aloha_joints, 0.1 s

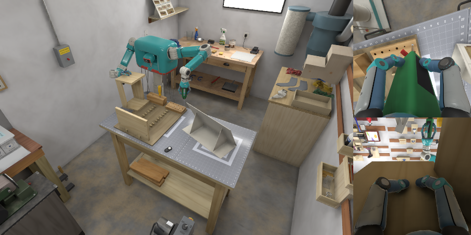R joints 38 10 -24 85 114 -60 -115, 444 62 1254, -13 98 14, -70 -20 69, 21, tips 0 -16 120, 17 0 122, 0 19 123, -19 0 122. L joints 93 121 -112 119 98 -70 -44, 265 548 1159, 0 -1 -100, -57 82 -1, 35, tips 0 25 122, 25 0 122, 0 -23 121, -23 0 121. Torso joints 651. Base. Camera 1525 1389 2123, -62 -46 -63, -59 81 0
[1.628, 2.112, -1.949, 2.083, 1.707, -1.220, -0.766, 0.28, 0.000, 0.025, 0.122, 0.025, 0.000, 0.122, 0.000, -0.023, 0.121, -0.023, 0.000, 0.121, 0.657, 0.179, -0.424, 1.477, 1.994, -1.050, -2.012, 0.17, 0.000, -0.016, 0.120, 0.017, 0.000, 0.122, 0.000, 0.019, 0.123, -0.019, 0.000, 0.122, 0.651, 0.000, 0.000, 0.000]

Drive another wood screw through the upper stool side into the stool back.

[1.626, 2.111, -1.949, 2.081, 1.707, -1.217, -0.766, 0.16, 0.000, -0.006, 0.102, -0.018, 0.001, 0.087, 0.001, 0.016, 0.092, 0.017, 0.001, 0.091, 0.655, 0.183, -0.432, 1.468, 1.985, -1.054, -2.008, 0.05, 0.000, 0.012, 0.099, -0.022, 0.002, 0.086, 0.000, -0.023, 0.084, 0.022, 0.000, 0.085, 0.651, 0.000, 0.000, 0.001]
